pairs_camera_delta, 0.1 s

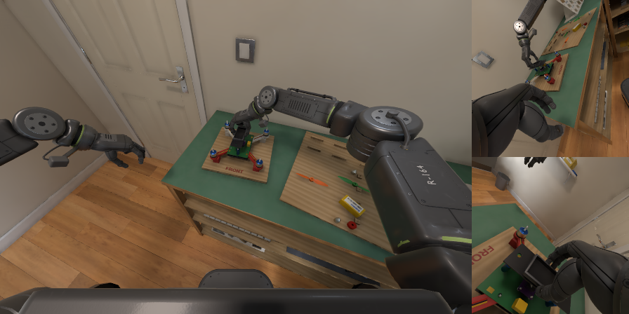R 16 -100 653, -3 59 81, -96 -24 14, 36, tips 13 13 105, 20 62 105, 5 62 105, -9 36 47, -18 35 43. L -320 17 488, 0 64 77, -86 39 -32, 29, tips 13 -19 105, 20 -60 105, 5 -61 105, -8 -34 55, -18 -34 49. Base. Head 0 50. Camera 558, 0 -64 -77

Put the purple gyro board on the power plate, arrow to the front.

R: position x=+1 y=+0 z=-1 grip=-15 thumb thumb_x=+0 thumb_y=+15 thumb_z=-2 index index_x=-1 index_y=-7 index_z=-1 middle middle_x=-1 middle_y=-8 middle_z=-2 ring ring_x=+0 ring_y=+0 ring_z=+0 little little_x=+0 little_y=+0 little_z=+1 | L: position x=+1 y=+0 z=+0 grip=+1 thumb thumb_x=+0 thumb_y=+0 thumb_z=+0 ring ring_x=+0 ring_y=+0 ring_z=+0 little little_x=+0 little_y=+0 little_z=-1 | base forward=+0 left=+0 turn_left=+0.0
